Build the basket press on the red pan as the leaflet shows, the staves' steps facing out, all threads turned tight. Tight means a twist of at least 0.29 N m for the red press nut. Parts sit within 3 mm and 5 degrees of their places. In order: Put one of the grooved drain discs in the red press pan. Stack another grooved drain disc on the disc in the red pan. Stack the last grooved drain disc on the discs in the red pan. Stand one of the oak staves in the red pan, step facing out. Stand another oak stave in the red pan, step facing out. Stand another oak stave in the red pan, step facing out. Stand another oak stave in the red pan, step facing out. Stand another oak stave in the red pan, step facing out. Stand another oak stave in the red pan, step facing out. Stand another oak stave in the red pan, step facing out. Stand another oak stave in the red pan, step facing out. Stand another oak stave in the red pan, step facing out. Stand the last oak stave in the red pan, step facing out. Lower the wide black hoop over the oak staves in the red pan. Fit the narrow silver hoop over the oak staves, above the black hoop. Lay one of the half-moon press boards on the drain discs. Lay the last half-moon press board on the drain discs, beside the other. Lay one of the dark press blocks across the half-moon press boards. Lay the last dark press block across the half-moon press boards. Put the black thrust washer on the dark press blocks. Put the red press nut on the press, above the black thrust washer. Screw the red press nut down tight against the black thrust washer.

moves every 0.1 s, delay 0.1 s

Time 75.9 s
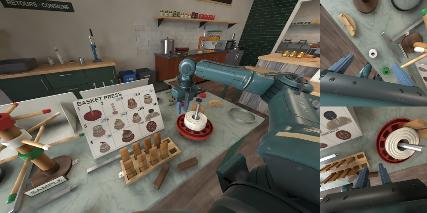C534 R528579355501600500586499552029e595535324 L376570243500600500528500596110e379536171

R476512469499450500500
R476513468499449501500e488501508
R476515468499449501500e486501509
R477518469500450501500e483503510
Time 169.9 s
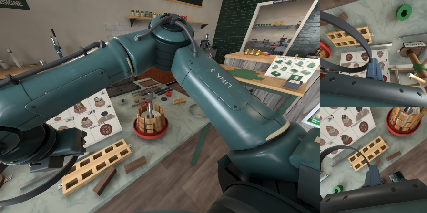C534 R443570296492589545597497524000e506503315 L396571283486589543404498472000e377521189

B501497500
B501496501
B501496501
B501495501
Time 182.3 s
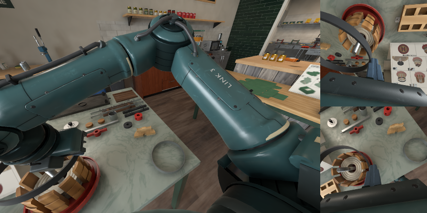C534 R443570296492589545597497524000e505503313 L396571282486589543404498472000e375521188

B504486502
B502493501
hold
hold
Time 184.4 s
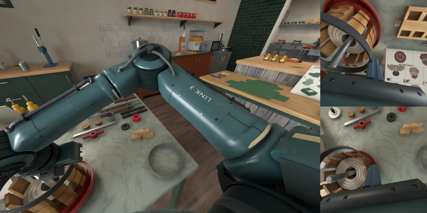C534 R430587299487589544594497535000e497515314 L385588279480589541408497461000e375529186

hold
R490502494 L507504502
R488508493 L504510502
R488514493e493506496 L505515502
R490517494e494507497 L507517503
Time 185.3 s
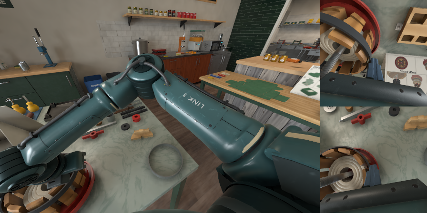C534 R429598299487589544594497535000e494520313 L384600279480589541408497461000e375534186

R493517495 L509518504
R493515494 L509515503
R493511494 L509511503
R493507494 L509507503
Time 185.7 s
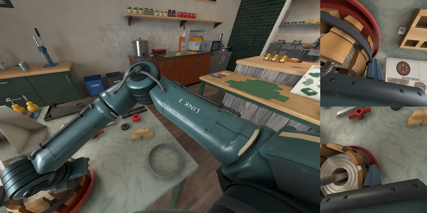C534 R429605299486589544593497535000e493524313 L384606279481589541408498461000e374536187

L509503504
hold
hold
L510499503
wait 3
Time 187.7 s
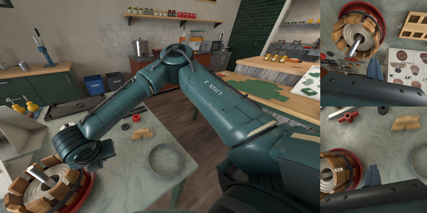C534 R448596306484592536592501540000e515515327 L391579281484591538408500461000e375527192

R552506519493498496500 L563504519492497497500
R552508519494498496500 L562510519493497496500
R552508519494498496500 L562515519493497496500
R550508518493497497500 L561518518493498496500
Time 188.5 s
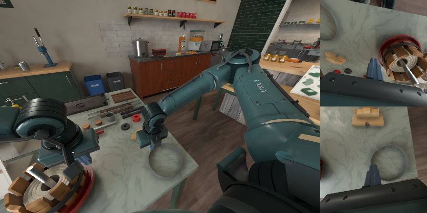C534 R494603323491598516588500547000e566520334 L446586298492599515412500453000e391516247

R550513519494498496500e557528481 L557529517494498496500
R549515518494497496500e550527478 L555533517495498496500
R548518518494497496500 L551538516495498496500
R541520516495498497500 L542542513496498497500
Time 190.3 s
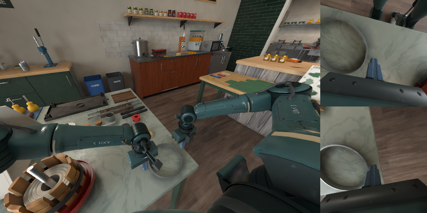C534 R531622338500600500586500552000e598539321 L485622310500600500414500448000e424539276

R500513500 L501514500
R500514500e498507503 L501514500
R499510500e498506503 L501510501
R498505499e498503503 L501505501
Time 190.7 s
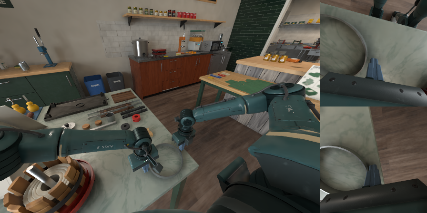C534 R531627338500600500585500552000e597540322 L485627310500600500414500448000e425542276

R495501497e496500504 L504501503
R492500495e494500505 L508501505
R490500494e493501505 L510500506e506502501
R491500494 L510500505e511500503
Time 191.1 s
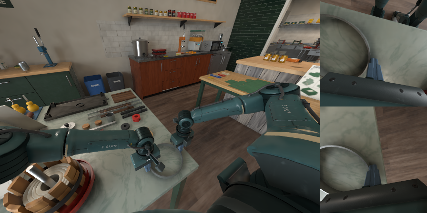C534 R528628337500600500585500552000e595541324 L487628311500600500414500448000e427544277

R492500495 L509499505
hold
hold
R491490494 L507489504
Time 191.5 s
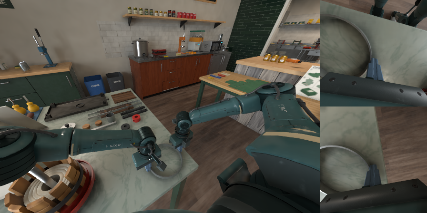C534 R528628336502600501586497551000e594541325 L487629312498600499415497448000e429544278

R487478493 L503477502
R474464490 L491463498
R462456485 L479455493
R451454481 L467453490
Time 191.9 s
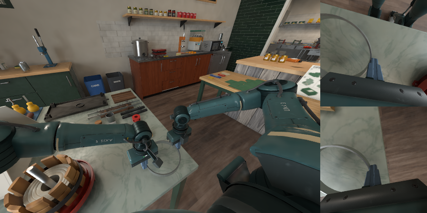C534 R523618335502600501586497551000e593539325 L482619310497600499415497448000e425539276

R444456479 L460455487
R439460478 L456458485
R437462477499500503500 L453461485
R436464476e438476513 L451463485
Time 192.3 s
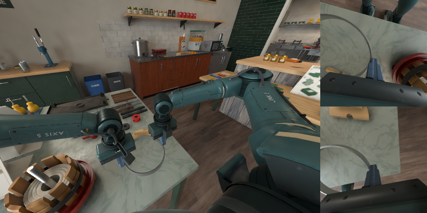C534 R502601327503600501586497551000e577532333 L462601303497600499415497448000e406527265

R436465476 L451464484
R435466477 L451466484
R434468477 L450467484
R433470476 L448469483e473493448
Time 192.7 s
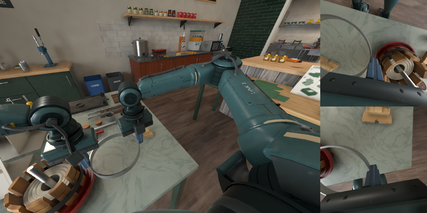C534 R481589320503600501586497551000e552523337 L441589296497600499415498448000e389520246

R432471475500499504500 L447471483e478496449
R431474474 L446474483e482500450
R430478474 L446479482e486505454
R429487473 L445488482e488509455
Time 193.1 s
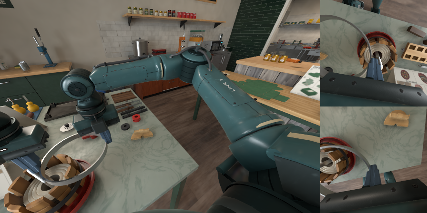C534 R453576311503600501586496552000e526518332 L413576286498600499415498448000e379519223

R431498473 L446499483
R441517476 L455517487
R455532481e463519478 L470533491
R473533488 L489533497
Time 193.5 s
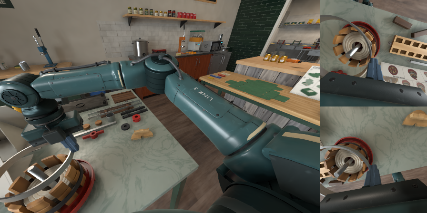C534 R431578303504600501586496551000e502520321 L391578278498600499415498447000e375524207

R486525491 L501525501
R492512493 L507512504
L508504504
R493499494
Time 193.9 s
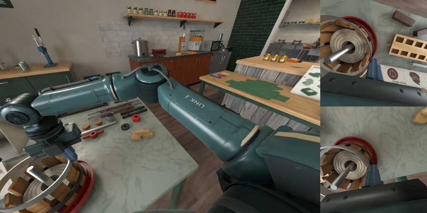C534 R426589302503600501586497551000e497526318 L386589276497600499415497447000e373529204

hold
hold
hold
R494501493499500502500 L509505503502501496500
R495506493500500501500 L510511503503501495500
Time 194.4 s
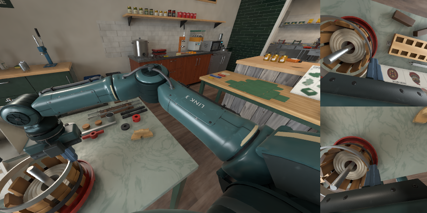C534 R426590302503600502586497551000e497526318 L386589276497600499415497447000e373529204

R494512493 L509515503
R494514493 L508516504
R494514493 L508515504
R494512494 L508512504
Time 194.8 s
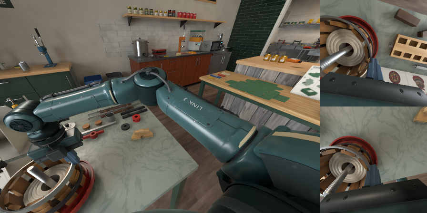C534 R426594301504600503586495551000e496529317 L386596276499600500415499447000e373532203

R493509494 L508509504
R494506494 L508506504
hold
hold
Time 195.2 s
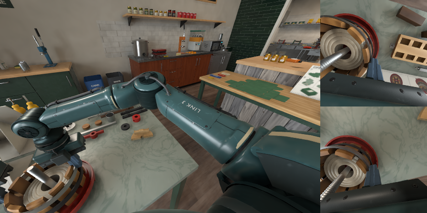C534 R426599301504600503586495551000e496531317 L386600276500600500415500448000e373533203

R493499494 L508500504
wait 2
R498499496 L504500501
R503498499 L499499498
R508494504e511491508 L493495495
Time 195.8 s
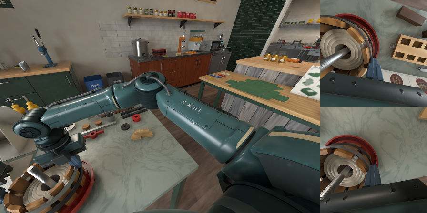C534 R427599301503600502586496551000e496531318 L386600276500600500415501448000e373533203

R512488508e513488509 L488490492
R510481507 L490481494
R507476507500503500500 L494473495e502489493
R510480515500512500500 L497466490500498500500e502490487
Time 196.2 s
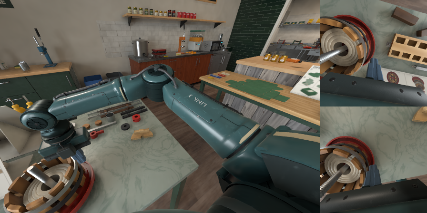C534 R430593304502600502586498551000e501527321 L383594274502600501415502448000e373533199

R516489525499522500500 L496462481500496500500e503493481
R524499538499534500500 L493463467499492500500
R530507547500542500534 L491467455499490501500
R533513553500548500500e536501519 L490472449499489501500
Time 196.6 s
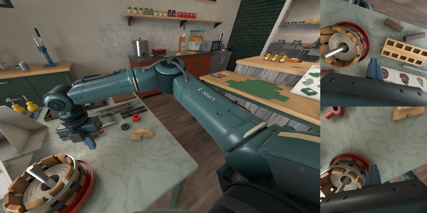C534 R438589316502600500599498515000e509524326 L380579263501600501419502441000e374530190

R533517554500549501500e534502516 L491478452499490501500
R533519555501549501500 L493486464498492500500
R534522555501549500500 L495491476498495500500
R533525553501548500500 L497496489499497500500
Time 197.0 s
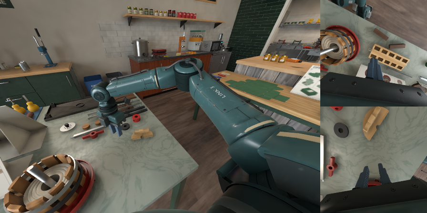C534 R452597339500600500584500446032e524525334 L377570245500600501427501431000e379535174

R531527551501546500500e522512507
R527529543501538500500e515513505
R522530534501531500500e509515504
R512527520501518500500e503515502
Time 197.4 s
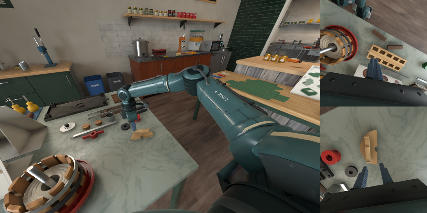C534 R465609359500600500537500407034e533531337 L376570243500600500429500430000e379536171

R505521510501508500500e498512501 L500500499
R501513503500502500500e498507500
Re499502500
hold
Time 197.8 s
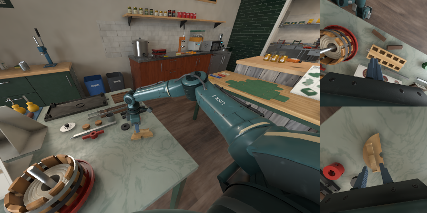C534 R468617364500600500525500403034e533537337 L376570243500600500429500430000e379537171

hold
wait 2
R501507500500501501500
R501514501500502501500
R501517501
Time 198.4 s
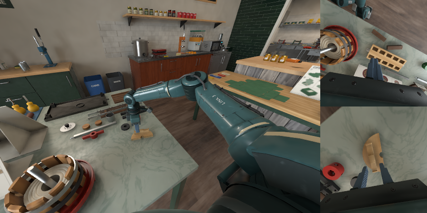C534 R467618364500600500524500403034e533537338 L376570243500600500429500430000e379537171

R500514500500501500466
R500510500
hold
hold
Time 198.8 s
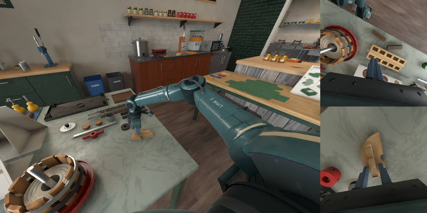C534 R468624364500600500523500403025e533541338 L376570243500600500429500430000e379537171

hold
hold
hold
R501490500
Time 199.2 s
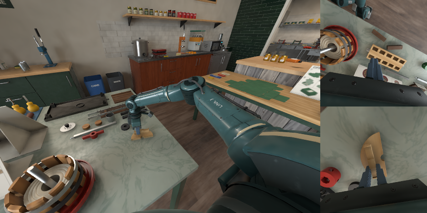C534 R468624364500600500523500403015e532541337 L376570243500600500429500430000e379537171

R503478500500499500500
R511463501500498500500e515477502
R521453502500496500500e527469501
R532448504500495500500
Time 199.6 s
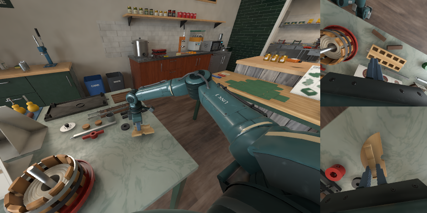C534 R471612364499600501525501403015e536535338 L377570243500600500429500430000e379536171

R540450504499493499500
R546453505499492499500
R549455505499491499500
R551457505499491499500e546484489
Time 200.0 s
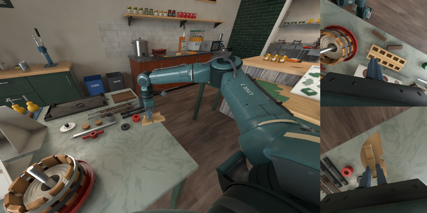C534 R488592366499600500535500406015e554524337 L376570243500600500429500430000e379536171

R551458505499491499500e544486486
R549461504499491499500e540491486
R545465504499492499500e534496487
R534474504500494499500e524496489
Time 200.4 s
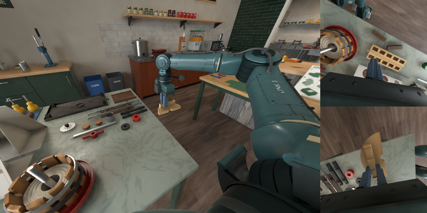C534 R509575368500600499547500412015e573519332 L376570243500600500429500430000e379537171

R522483503500496499500
R511492501
R504497501
hold
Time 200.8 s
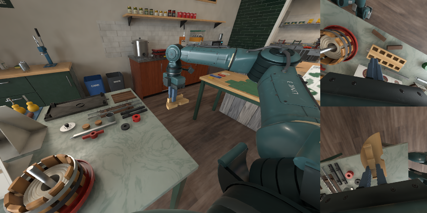C534 R517568368501600499551499414015e580518329 L376570243500600500429500430000e379536171

hold
hold
B500502500
B500504500
B500506500
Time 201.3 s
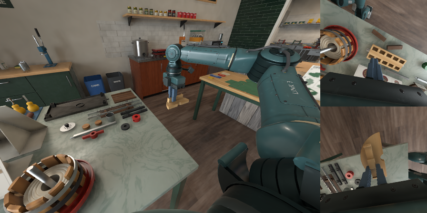C534 R517568369501600499551499414015e580518329 L376570243500600500429500430000e379536171

B500508500
B500511500
B500514500
B500517500
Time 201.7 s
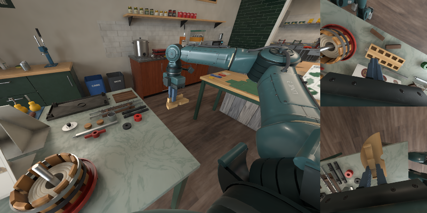C534 R517568369501600499551499414015e580518329 L376570243500600500429500430000e379536171

B500519500
B500521500
B500522500
B501524500
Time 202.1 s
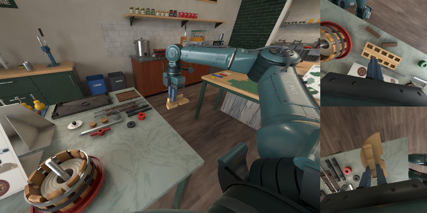C534 R517568369501600499551499414015e580518329 L376570243500600500429500430000e379536171

B501527500
B500530501
B500531501
B500532500
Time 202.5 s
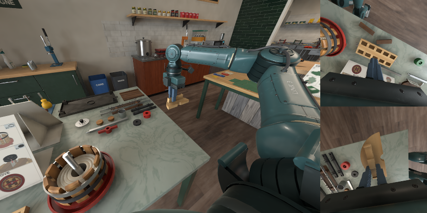C534 R517568369501600499551499414015e580518328 L376570243500600500429500430000e379536171

B500534500
B500535500
B501537500
B501538500
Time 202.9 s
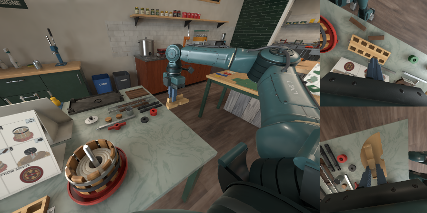C534 R517568369501600499551499414015e580518329 L376570243500600500429500430000e379536171

B500539500
B500539500
B500540500
B501541501
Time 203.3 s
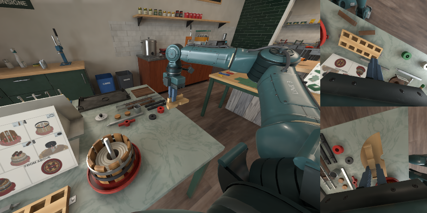C534 R517568369501600499551499414015e580518329 L376570243500600500429500430000e379536172

B501541501
B500541500
B500541500
B500541500
